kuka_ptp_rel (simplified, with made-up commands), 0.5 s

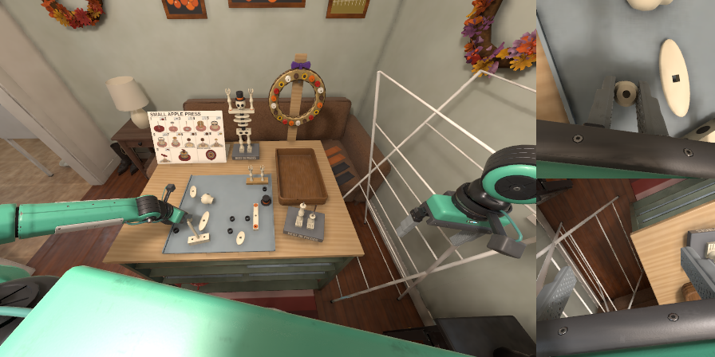R joints -23 123 19 136 107 -63 54, 389 -323 345, 0 0 -100, 0 100 0, 110. L joints 56 81 -98 111 -136 30 40, 477 448 59, 45 -12 -88, -26 -97 0, 22. Torso joints 730. Base. Head 11 47. Camera 132 15 747, 67 13 -73, 19 -98 0

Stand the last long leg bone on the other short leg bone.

R: PTP_REL {A1 0.05, A2 -0.04, A3 -0.03, A4 0.03, A5 -0.02, A6 -0.02, A7 0.01}
L: PTP_REL {A1 3.88, A2 4.66, A3 3.29, A4 5.81, A5 8.24, A6 5.67, A7 -6.43}
L: GRIP(10.9)
